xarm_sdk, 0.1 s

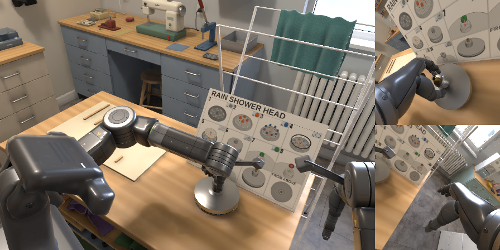R 557 -276 254, 0 0 -100, 97 24 0, 96, tips 15 -12 123, 21 106 124, 4 106 125, -13 107 122, -28 104 102. L 571 46 79, 0 0 -100, -70 -72 0, 46, tips 15 -16 124, 24 -77 125, 6 -78 125, -10 -40 66, -21 -39 59. Base. Camera 61 -323 748, 57 58 -58, 73 -68 3
right.set_servo_cartesian([557.1, -276.5, 254.3, -179.9, 0.0, 103.6])
right.set_gripper_position(850)
right.move_thumb(14.9, -12.0, 123.1)
right.move_index(21.1, 105.6, 124.2)
right.move_middle(4.0, 106.3, 125.3)
right.move_ring(-12.5, 106.7, 121.6)
right.move_little(-28.1, 104.4, 102.2)
left.set_servo_cartesian([571.4, 46.1, 78.9, 179.9, -0.3, -44.2])
left.set_gripper_position(408)
left.move_thumb(15.0, -16.2, 124.2)
left.move_index(24.0, -77.1, 125.2)
left.move_middle(6.2, -77.5, 124.9)
left.move_ring(-10.1, -39.9, 65.8)
left.move_little(-21.3, -39.4, 59.2)
base.move(0.0, 0.0, 0.0)

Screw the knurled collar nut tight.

right.set_servo_cartesian([557.2, -277.3, 254.0, -179.9, 0.0, 103.6])
left.set_servo_cartesian([571.2, 44.8, 78.8, 179.9, 0.0, -44.3])
left.set_gripper_position(357)
left.move_thumb(15.0, -21.3, 124.2)
left.move_index(24.0, -72.1, 125.2)
left.move_middle(6.2, -73.5, 124.9)
left.move_ring(-10.2, -39.8, 66.1)
left.move_little(-20.9, -39.5, 59.3)
base.move(-0.1, -0.1, 0.0)
